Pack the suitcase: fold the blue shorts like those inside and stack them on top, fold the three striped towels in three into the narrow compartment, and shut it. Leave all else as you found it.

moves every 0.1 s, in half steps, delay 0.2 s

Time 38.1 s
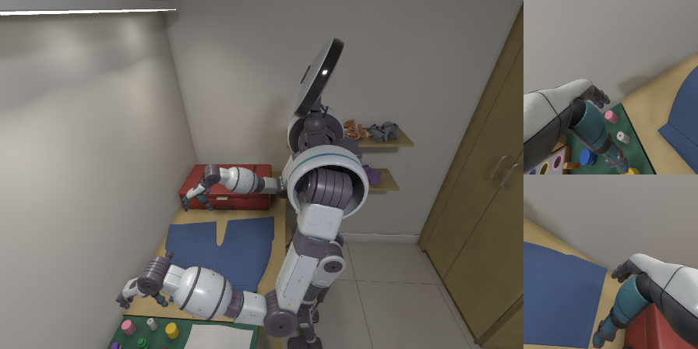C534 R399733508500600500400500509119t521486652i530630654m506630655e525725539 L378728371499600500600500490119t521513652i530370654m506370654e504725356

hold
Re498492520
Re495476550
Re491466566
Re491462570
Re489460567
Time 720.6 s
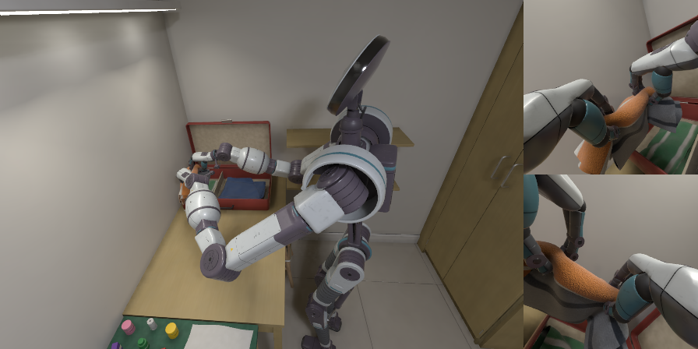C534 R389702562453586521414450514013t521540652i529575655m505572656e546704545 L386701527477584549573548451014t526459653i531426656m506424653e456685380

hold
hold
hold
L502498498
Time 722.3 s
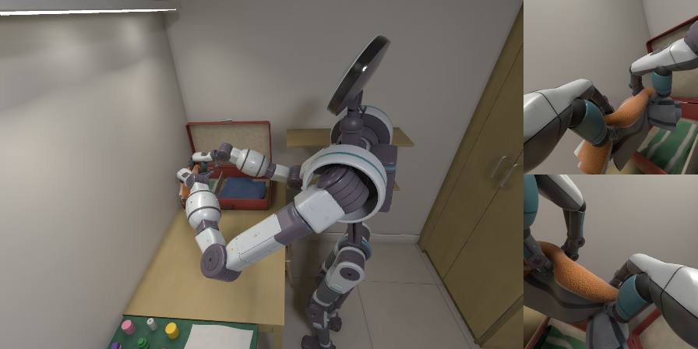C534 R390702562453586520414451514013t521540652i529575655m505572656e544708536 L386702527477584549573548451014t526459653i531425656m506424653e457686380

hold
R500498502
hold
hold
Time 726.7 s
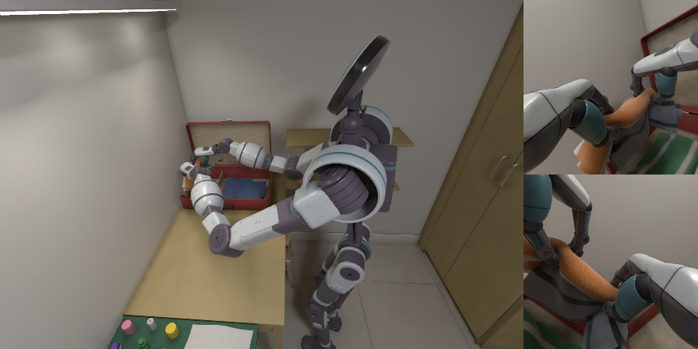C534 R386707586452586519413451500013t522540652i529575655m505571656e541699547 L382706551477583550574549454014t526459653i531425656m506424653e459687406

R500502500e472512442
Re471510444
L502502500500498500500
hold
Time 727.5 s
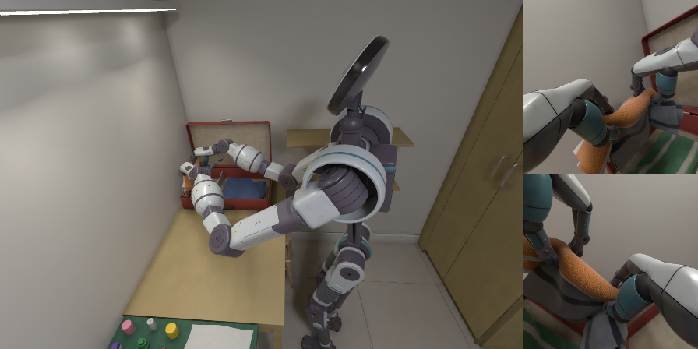C534 R386707586452586519413451500013t522540652i529575655m505571656e533703531 L382706552476583550575549455014t525459653i531425656m506424653e459687406

hold
hold
hold
R500504508502498500500 L500504508
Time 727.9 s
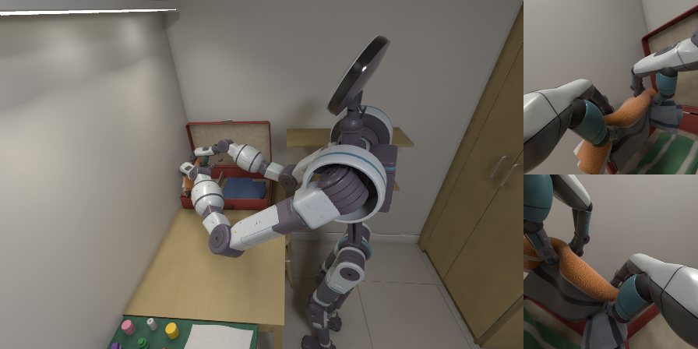C534 R386707586452586519413451500013t522540652i529575655m505571656e533703531 L382706551476583550575549455014t525459653i531425656m506424653e459687406

R498510520e507490524 L498510518e500496516
R495516532504496501500e512484546 L497516530502500500500e504498528
R494522538503494503500e516476559 L496520538
R494528544503492503500e515472561 L495526542502500500500
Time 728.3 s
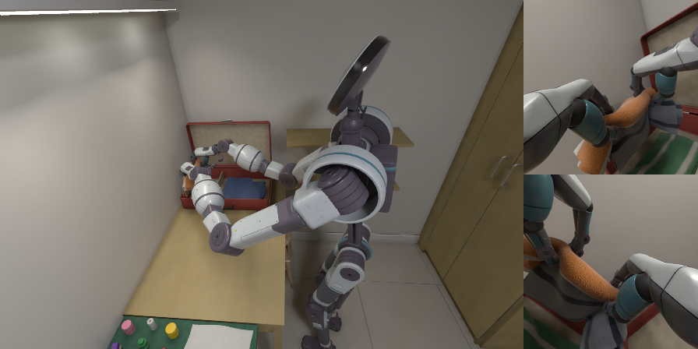C534 R385708589452585520413451498013t523540652i529575655m505571656e534701536 L382708555476583551575549455014t525459653i531425656m506424653e459687410

R493524548503492503500e506468548 L494522544504500501500
R496524546504492501500 L494526544504498501500
R494524544504492501500 L494526544
R495524542503494503500 L495524540
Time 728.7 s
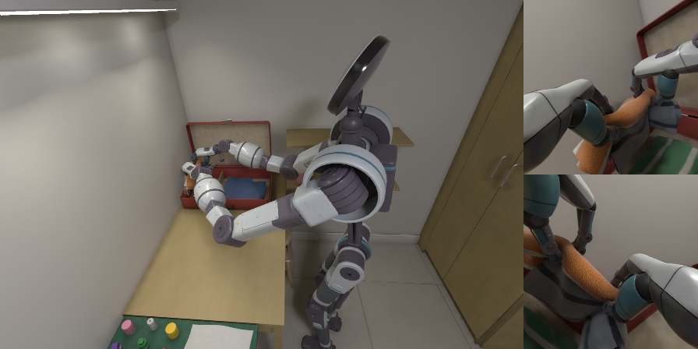C534 R383714599450584520413451492013t523540652i529575655m505571656e535694547 L381713565477582552575549456014t525459653i531425656m506424653e462687421

R496520536503496503500 L496518534502498502500
R496516526503496503500 L498514526
R496508518 L498510516502500500500
R498502508502498500500
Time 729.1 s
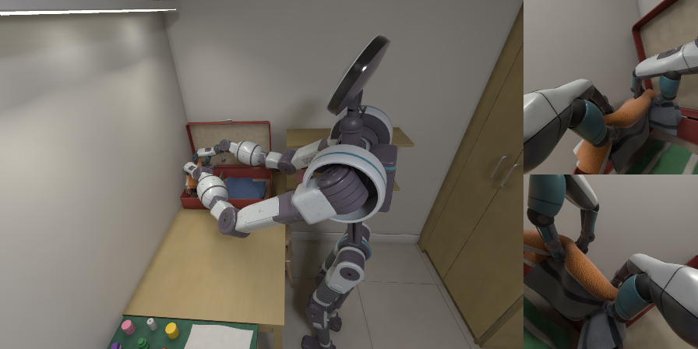C534 R382719607448583520414450488013t523540652i529575655m505571656e532689550 L380718573476582552575550457014t525459653i531425656m506424653e465686430

L500500500
hold
L500500500
hold
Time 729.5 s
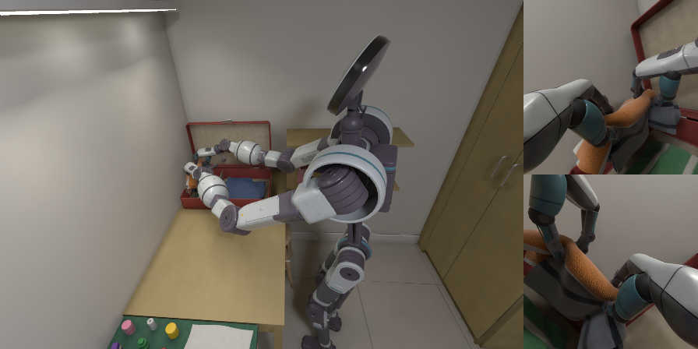C534 R382719608448583520415450487013t524540652i529575655m505571656e531687551 L380719573476581553575550457014t525459653i531425656m506424653e466685432

hold
hold
hold
hold
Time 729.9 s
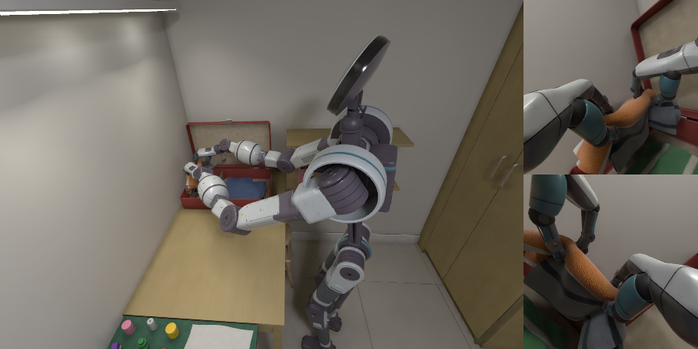C534 R382719608448583520415450487013t524540652i529575655m505571656e532687551 L379719574476581553575550457014t525459653i531425656m506424653e466685432

hold
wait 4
R496504499 L496502499
R492510500500498500500 L492508498
R486514499500498498500 L486514499
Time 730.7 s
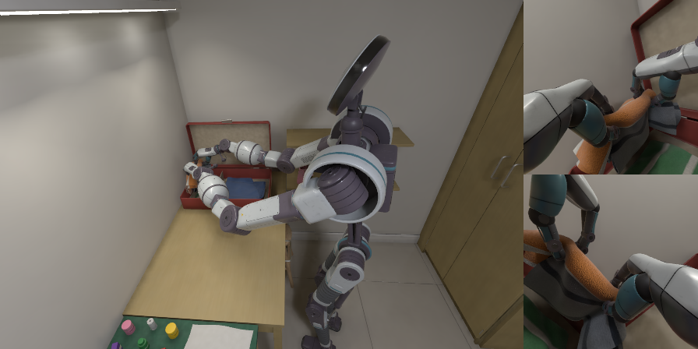C534 R382719608448583520415450487013t524540652i529575655m505571656e531687550 L379719574476581553575550457014t525459653i531425656m506424653e466685432

R482518498503498497500 L482516498
R480522498503498497500 L480518498
R480522498503498497500 L482520498
R484514498502498498500 L486514499
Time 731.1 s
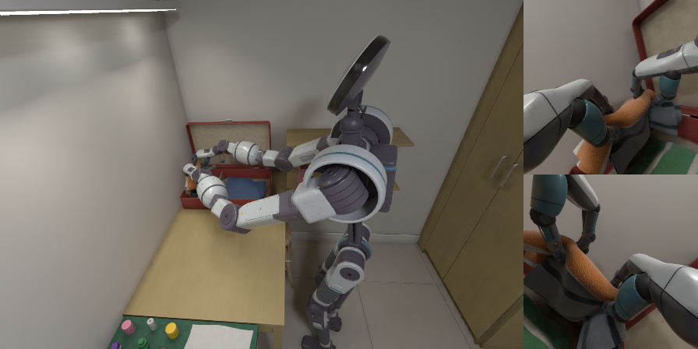C534 R379723608449584520414451485013t524540652i529575655m505571656e526682550 L376722573476581553575550457014t525459653i531425656m506424653e466684434

R490508500 L492508498
L496502499
L500500500
hold
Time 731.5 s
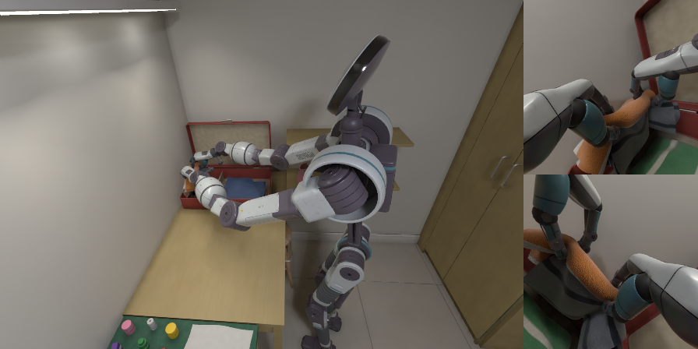C534 R375726607450584521413453484013t524540652i529575655m505571656e522679549 L373725573476581553575550457014t525459653i531425656m506424653e466683436

hold
hold
hold
R500500500500498500500
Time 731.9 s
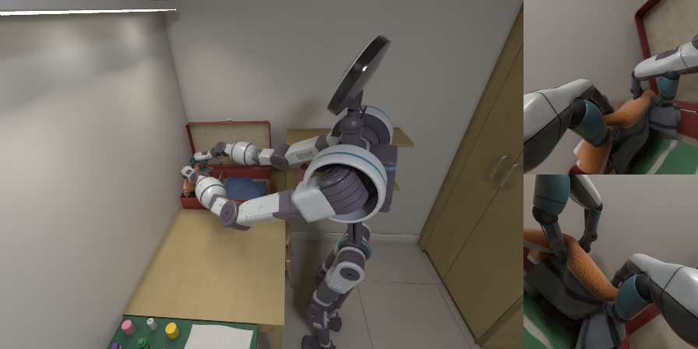C534 R376726607450584521413453484013t524540652i529575655m505571656e522679549 L373725573476581553575550457014t525459653i531425656m506424653e466683436

hold
hold
hold
hold
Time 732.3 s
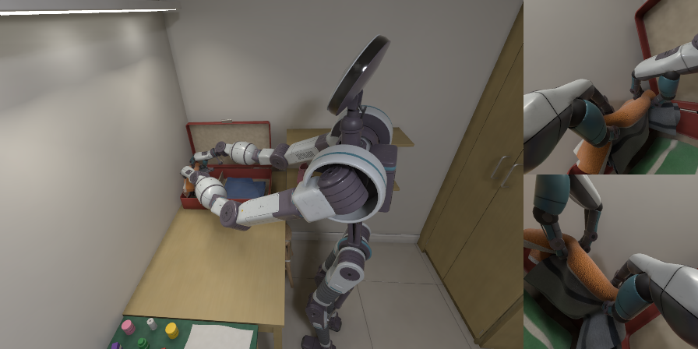C534 R376726607450584520414453484013t524540652i529575655m505571656e522678549 L373725573476581553575550457014t525459653i531425656m506424653e466683436

hold
Rt496506501i501493500m501507500
Rt496507501
Rt496508500m501507499
Rm500506499
hold
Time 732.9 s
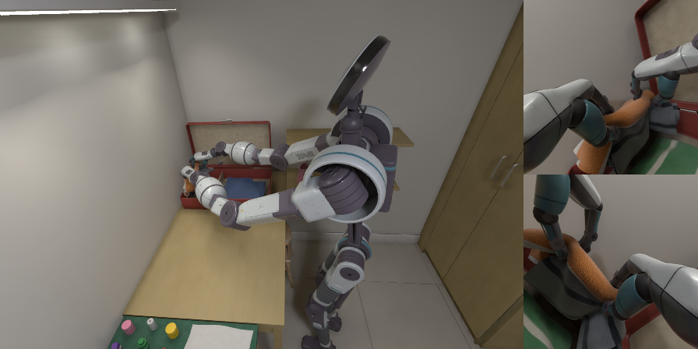C534 R376726607450584520414453483019t522539655i530577657m506579656e522678549 L373725573476581553575550457014t525459653i531425656m506424653e466683436

Rm500502499
hold
hold
hold
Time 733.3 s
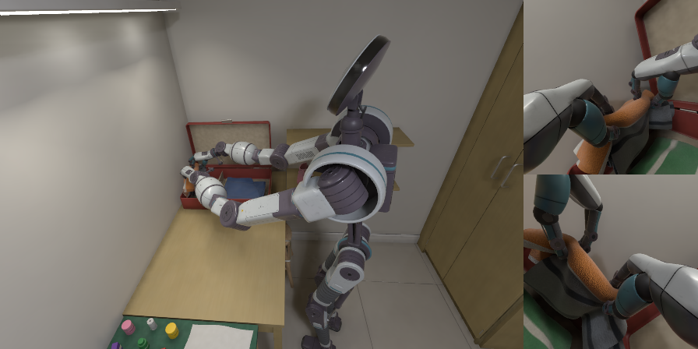C534 R376726607450584520414453483020t522539655i530577657m506583655e522678549 L373725573476581553575550457014t525459653i531425656m506424653e466683436

hold
hold
hold
hold
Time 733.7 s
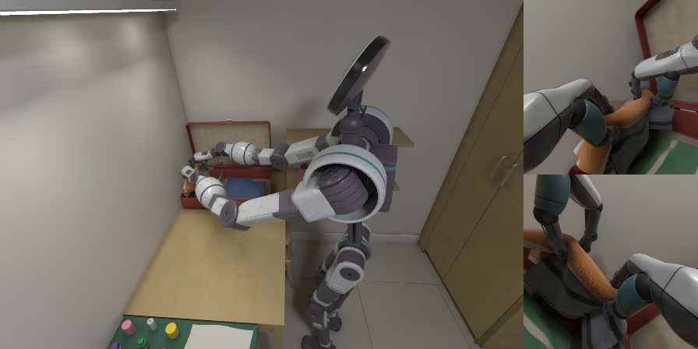C534 R376726607450584520414453483020t522539655i530577657m506583655e522678549 L373725573476581553575550457014t525459653i531425656m506424653e466683436

hold
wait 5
R500506498 L498506500
R500514498500502498500 L494512499
R501526496 L495522497500500500500
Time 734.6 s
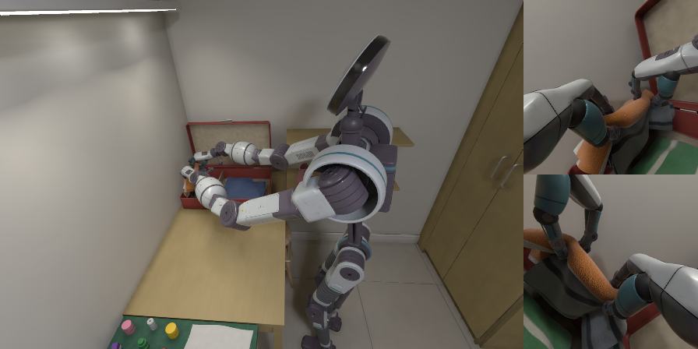C534 R376726607450584520414453483020t522539655i530577657m506583655e522678549 L373725573476581553575550457014t525459653i531425656m506424653e466683436

R499528494501502496500 L495526497
R504528493501502494500 L499530496498500498500
R510526492500504492500 L505526495497498495500
R521522490498504489500 L514522493495498495500
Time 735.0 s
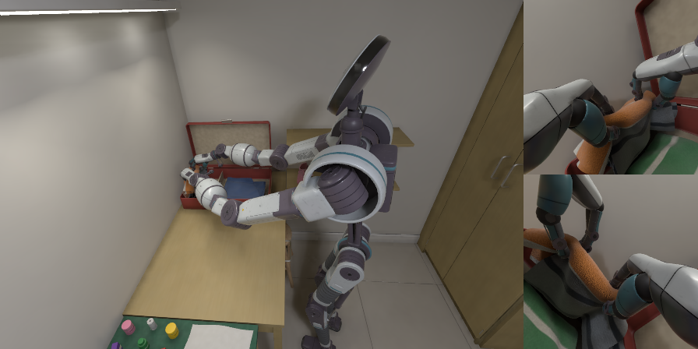C534 R376732606452585521412455485020t521539655i530577657m506583655e521679547 L372730573477582553576549457014t525459653i531425656m506424653e467683438

R527518490498504489500 L525520491494498492500e497508485
R530516492498504489500 L528516492494496492500e496510481
R528514492496506489500 L530516492494496492500e501512486
R528516492494506488500 L532518493490498490500e500510490
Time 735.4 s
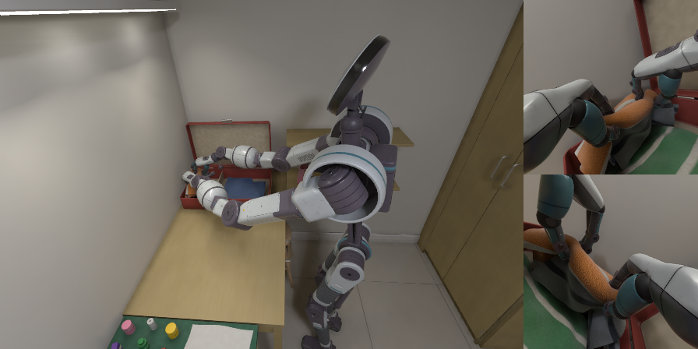C534 R381737604459589522409461488020t521539655i530577657m506583655e527685548 L376735571480585549579544457014t525459653i532426656m506424653e467684436

R526514494495506487500 L528514492490498488500
R526516494493506484500 L528516492489498487500m500507498
R526516494493508484500 L528518492489498487500
R526518495493508484500 L528516496489498487500t500474491
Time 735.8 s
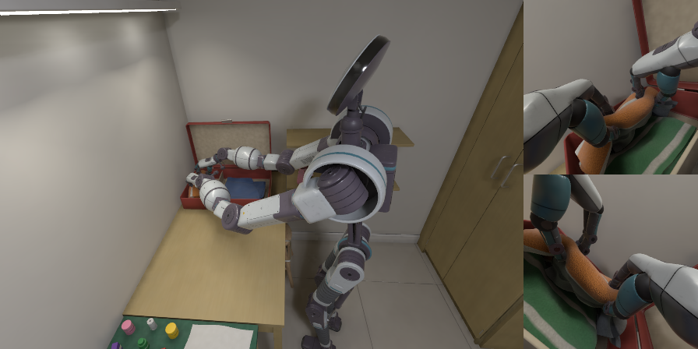C534 R387740603469593520405470494020t520539655i530576657m506583654e531689548 L383739569485589543583534456014t524460653i532426655m506424653e468687434

R524520495493508486500 L528522496489498487500
R519518498495508487500 L523520497488498489500i498521492
R515516497496508489500 L519518496490498490500t500473490
R509510498496506491500 L515512499494498492500
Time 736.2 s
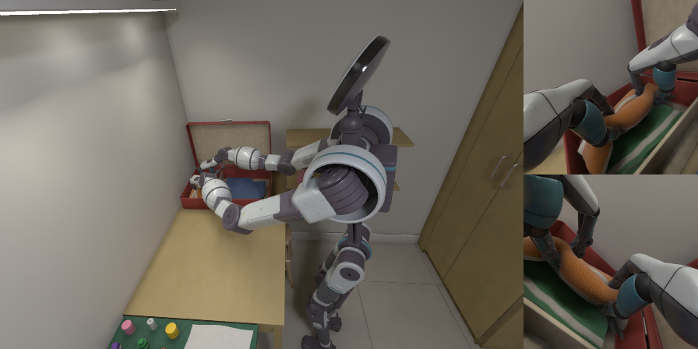C534 R393745601480597517402480502020t519539655i530576657m506582654e532690548 L389744568493593535587523456014t524461653i531427655m506425653e468687435

R507510497497502493500 L509510498495498495500
R504504499499502496500 L504504499497500497500t501472490
L502500500
L502500500498502498500i498521492m500506497
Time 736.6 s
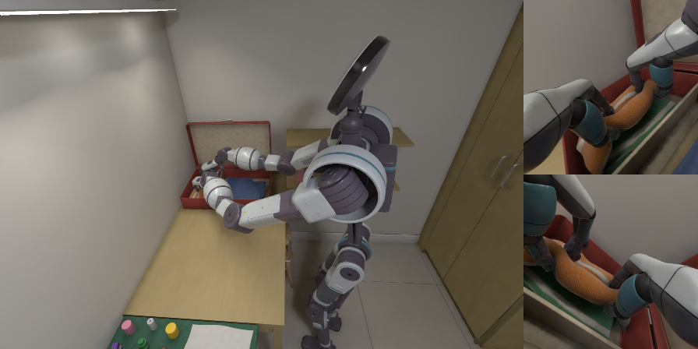C534 R395747601486598515401485505020t519539655i530576657m506582654e531690548 L392747567497595531588517457014t524461653i531427655m506426653e469686436

hold
hold
Lm500506498
hold
